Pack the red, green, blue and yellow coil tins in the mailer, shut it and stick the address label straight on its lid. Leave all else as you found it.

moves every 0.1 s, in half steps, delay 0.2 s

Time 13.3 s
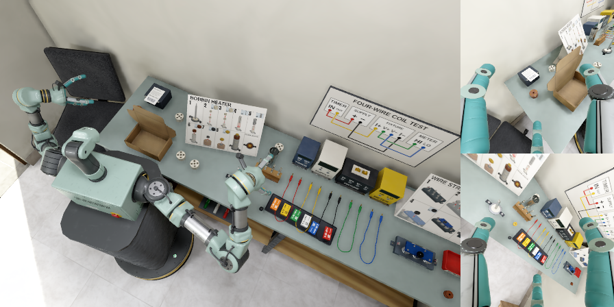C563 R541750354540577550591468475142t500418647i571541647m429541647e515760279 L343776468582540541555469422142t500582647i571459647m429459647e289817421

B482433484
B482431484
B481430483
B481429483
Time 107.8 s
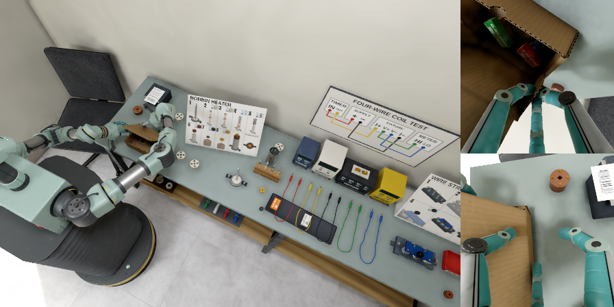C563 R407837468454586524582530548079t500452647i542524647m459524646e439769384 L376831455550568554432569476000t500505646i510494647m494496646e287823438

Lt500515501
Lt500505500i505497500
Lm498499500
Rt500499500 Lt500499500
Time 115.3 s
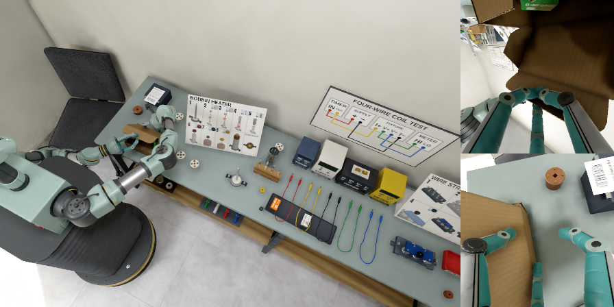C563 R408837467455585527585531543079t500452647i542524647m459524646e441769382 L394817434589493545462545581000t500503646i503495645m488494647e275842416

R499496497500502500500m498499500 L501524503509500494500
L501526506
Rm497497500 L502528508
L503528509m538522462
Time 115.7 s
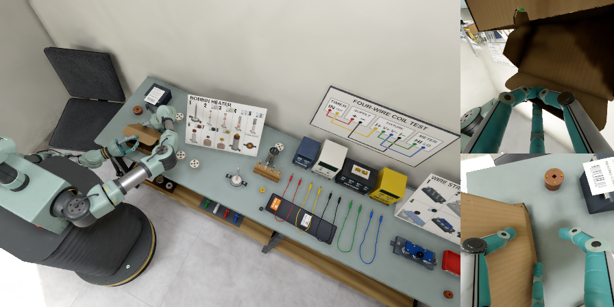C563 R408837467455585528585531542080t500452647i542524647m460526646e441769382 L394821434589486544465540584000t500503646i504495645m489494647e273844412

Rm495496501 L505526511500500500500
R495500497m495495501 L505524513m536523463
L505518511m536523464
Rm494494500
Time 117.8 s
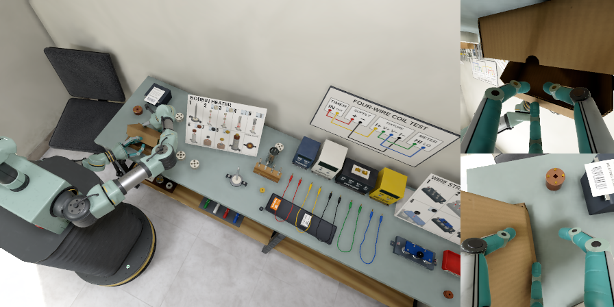C563 R408836467456585527585530544079t500452647i542524647m458522646e441769382 L395832436579513559444555562035t500521646i521487646m476481646e282848403

R495502497498500499500m492497500 L498502499483488510500m496506500
Rm493498500 L499504497481486514500m497508500e540500488
L499502497485490511500i501500500m498509501e529490515
Rm494499500 Le513478548
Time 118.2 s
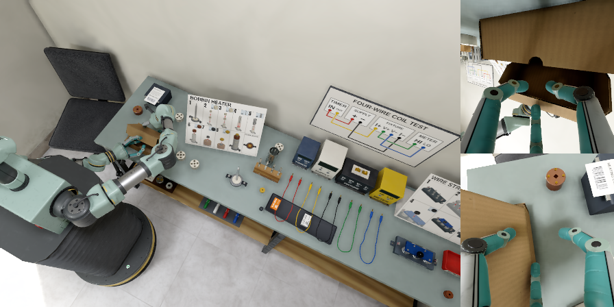C563 R408836467456586527585530544080t500452646i542524647m456521647e441768382 L395833435576520562439556556041t500525646i522487647m471481645e284846405

Rm495500500 Lm501509500e505470567
R496504495 L495502504494496505500t500502500i502499500m503504500e509472557
Rm495501500 L494502501485490511500m504503500
Rm496501500 L497500498478484519500t500504500i503498500m505503500
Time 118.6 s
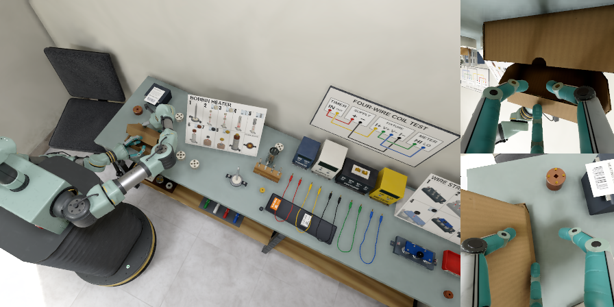C563 R408836467456586527585530544080t500452646i542524647m456521647e440768383 L395833435574525563436557552042t500526646i522487647m470483646e288844410

R496502495499498497500m496502500 L498500492473480522500m505505500e569504460
L498500492474482524500m505506500e566498470
Rm496502501 Lm504507500e546488500
Rm497502501 Le522480527
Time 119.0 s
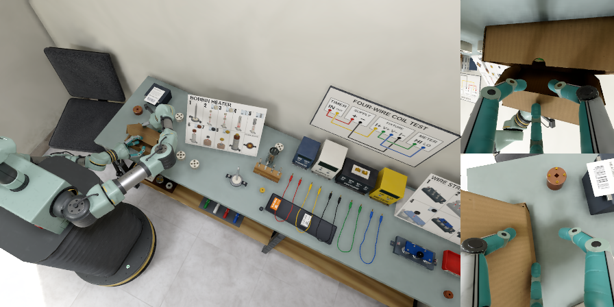C563 R408836466456586526585529545080t500452646i542524647m457522646e441768383 L395833434565539565427556540045t500530646i525485647m473482647e294843409

Rm497503501 L498500499493496507500t500501500i502499500m499504500e519480530
R498502496500498500500 L497500498487492513500
R498500496501498498500 L497500493483488518500t500501500m497502500e548494479
R498500496m499500500 L497500493485490514500m496502501e539490493
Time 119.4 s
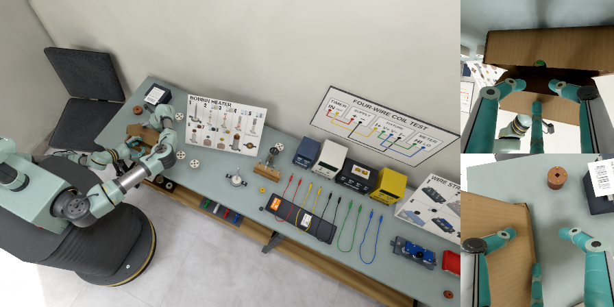C563 R408837467456586526584529545081t500452646i542524647m456524647e440768383 L394834434560546565422553533043t500531646i526485647m477486646e300841410

Lm496501501e521482519
Rm500500499 L497498501494496508500t500501500m495500501
R497500498499498497500m501499499 L497498498489494512500m494499501
R496500495501496496500 L498498496486490517500
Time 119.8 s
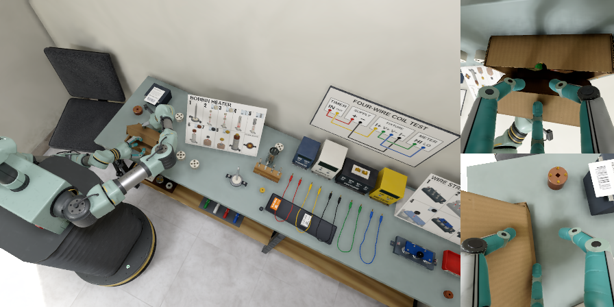C563 R408837466456586526584529545081t500452646i542524647m456525647e441768383 L394834433553555565417550526045t500531647i527484647m475486646e306840409

Rt500499501m501499500 Lm494499501e535492485
Rm502500500 L497500498m494499501e518486517
L496500499495498507500t500501500i501499500m493498501e510482528
R496502495502496497500m501500500 L494500498489494512500e526488498
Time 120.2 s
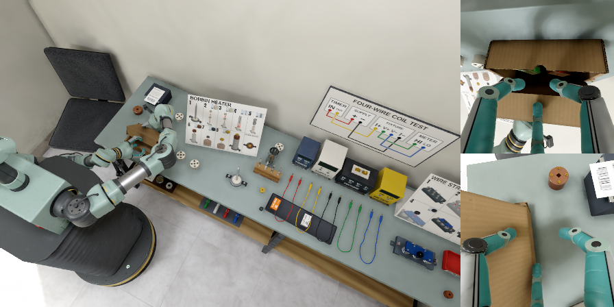C563 R408836466457586526584528546080t500453647i542524647m457524646e441768383 L394834432546562563413545519047t500532647i527484647m473486646e311839405

R495502494505494493500 L495502494486492517500m493498502
R493502493507492490500t500498500 L495510489487492515500e532498471
R491504492509490487500 L493518488490494510500e516500484
R491504492509488484500 L491524489493496507500e502502494
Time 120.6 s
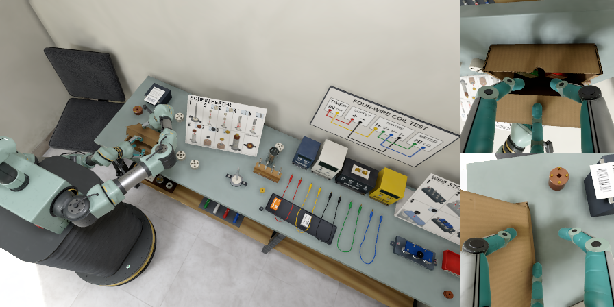C563 R407836466458587527584526548079t500453647i542524647m458524647e441768382 L393835431540568561410540514050t500533647i528483647m472484646e314837406

R492506490510488482500 L491526489494498505500e495504497
R492506490510490482500t500497500 L492528490
R492506490511490483500 L493530493499500502500m495498501
R493506488511490483500 L493530495502500501500
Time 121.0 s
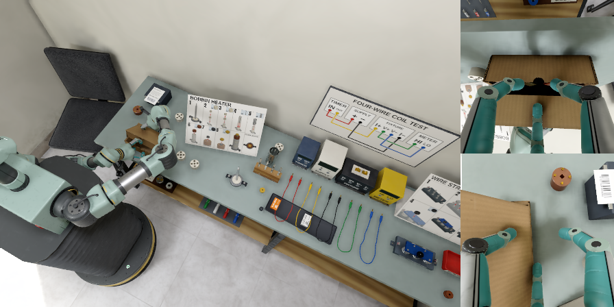C563 R406837466463588529583517553079t500453647i542524647m458524647e442766382 L392839429536572559408537511050t500533647i528483647m471484647e316838402

R495508489511490483500 L493528495503500499500
R494508491509492484500t500496500 L495522497504500498500
R493510493505492482500 L495518497504500498500
R493510493504492483500t500495500e492486512 L495512497504500498500
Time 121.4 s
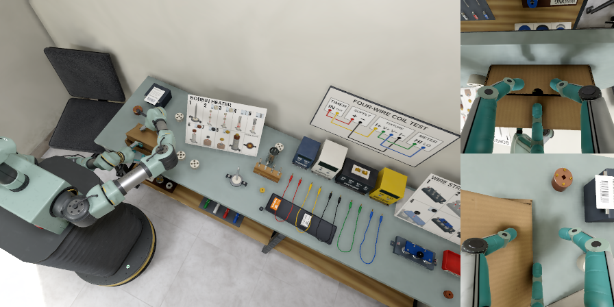C563 R406837465469589534582507557079t500453646i542524647m458524647e443764380 L392844428536571560408537511050t500533647i528483647m472484647e313839403

R496510492503492485500 L495506497
L495502497
R498510492501496491500t500494501 L497498498m493498502
hold
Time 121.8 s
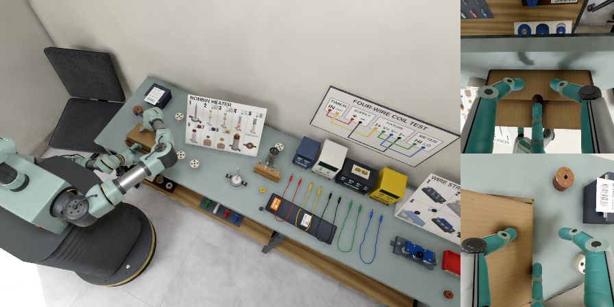C563 R405837465474590535580500560079t500453646i542524647m458524647e443761381 L391847427537569562408538512050t500533647i528483647m472484646e310840404

hold
hold
Rt500494501 Lm493497501
Rt500493501 Lm493496501e503490521
Le501484534
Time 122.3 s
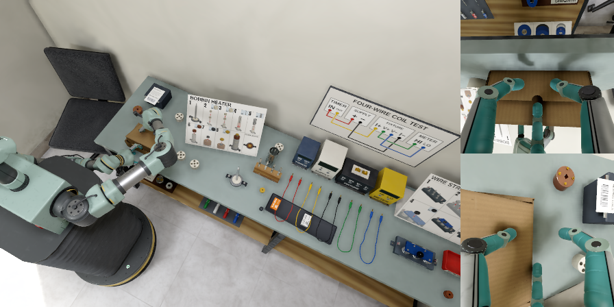C563 R405837465475590535580499560079t500453646i542524647m458524647e442761381 L391847427537569562408538512049t500533647i528483647m472485647e310840404

Lm492496501e501478544
R497510493499496494500t500493501 L497496501
R497512493501496491500 L497496498m492495501
R495514494504490483500 L491496492
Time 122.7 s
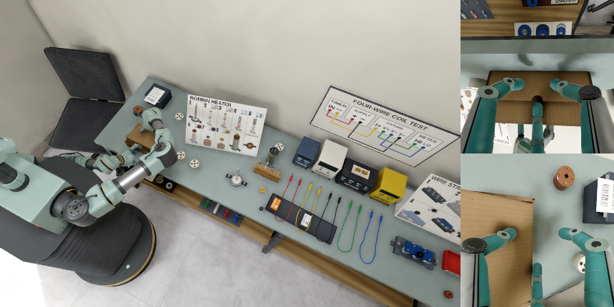C563 R405837464475590535580498560080t500453646i542524647m458524647e442761381 L391847426537569562408538512049t500533647i528483647m472485647e310839407

R493514493507484478500t500493501 L486492485m492495501
R493516493507482476500 L474484482
R493512493509486477500t500494501 L464472482502502501500t500498500i497502500m497498501e488510489
R493508495508490481500t500496501 L457462492510512510500t500490500i495503500m510505500e485504507
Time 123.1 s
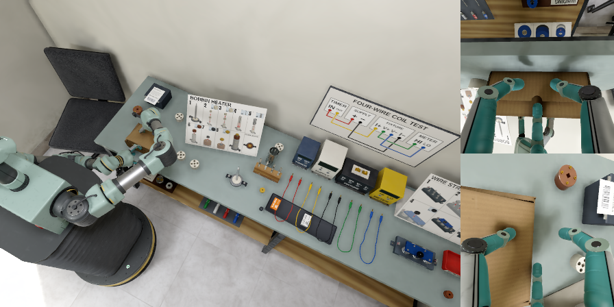C563 R405838464479591536577493563080t500451647i542524647m458524647e442760382 L390847425537569562408538511051t500533647i528483647m471483646e309839408

Rt500498500i498499500m502499500 L454452510524526521500t500495500e484492530
R497492498t500509500i490495500m509494500 L461450536533536533500t500495500i495503500m512507499e481478560
R499474497501502496500t500510499i490494500m510494500 L469452556537542538500t500497500i495503500m506504499
R512452489503512495500t500511499i490494500m510494500 L475458575541542540500t500497499i496502498m504502498
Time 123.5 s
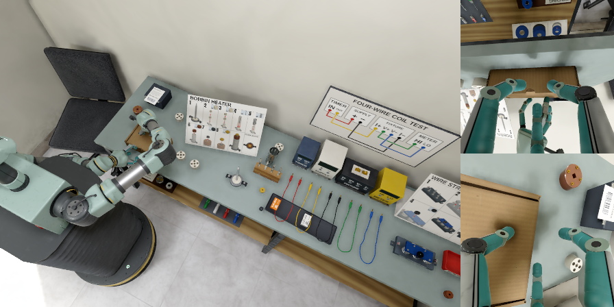C563 R404839464485591539572483567082t500449647i541524647m458524647e441758382 L384842424538568563408534519041t500526647i525485647m473485647e307840407

R524434480505526496500t500512499i490494500m511494500 L477464583541542540500t500490497i488507495m511506495
R537432467508538496500t500512500i489494500m511494500 L475472590541540540500t500498499i497502499m503502499
R543436462508542496500t500512500i495497500m506497500 L476476592541540540500t500494498i492505497m508505497
R546446461508542496500t500507500i495497500m505497500 L476482592541540540500t500504502i505497503m495497503e441374629
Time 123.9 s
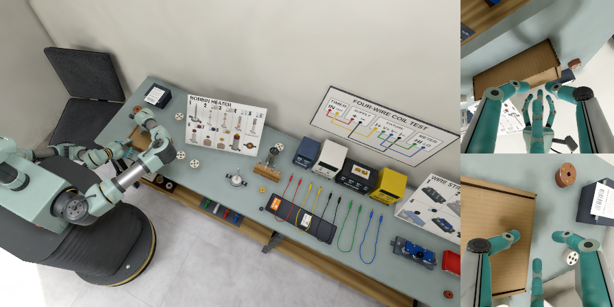C563 R406833463490591540575481563056t500461646i530517647m470517647e442753380 L379834436539561569411505546027t500522646i518489645m481489645e302832423

R544454464507538497500t500505500 L477488593541540540500e442370613
R539462468504530498500t500504499i493496498m506496498 L479494595542538541500e444376593
R532470474504524498500t500501500i499499500m501499500 L482498594541536543500e449386574
R521478480t500501500 L487502590541536543500
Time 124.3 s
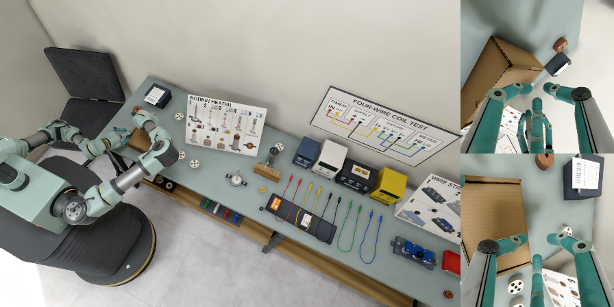C563 R414824457502589545588477542037t500473646i523513647m477513647e446744373 L376831451543553573427473563025t500521646i517490646m483490646e293813445

R511488488501508498500i502501501 L492506589542536541500
L502510586544536542500
L511512587544534542500
L523512583544532542500e519434518
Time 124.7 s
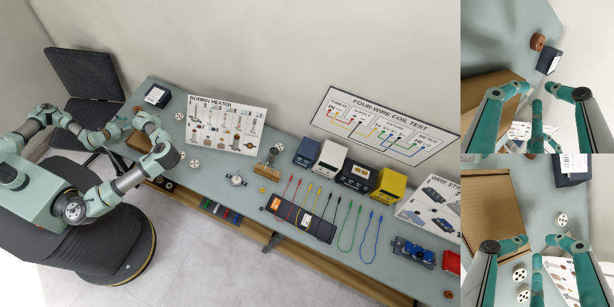C563 R419820453507588547591475532033t500475646i521512647m479512647e448741369 L374832467546545576451441565030t500523647i519488647m480488647e286796455

L533512583544532542500e533440513
L543512575543530539500e547452506
L549512567540526534500e556462500
L550508558536522529500
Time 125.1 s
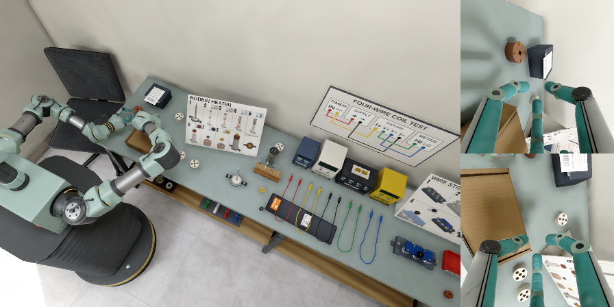C563 R419820453508588546592475532033t500475646i521512647m479512647e448741369 L378834482551537578480417552030t500523647i520488647m480488647e287785459

L547504549529518525500
L541502540524514521500
L535500531520512516500
L524500521514508512500
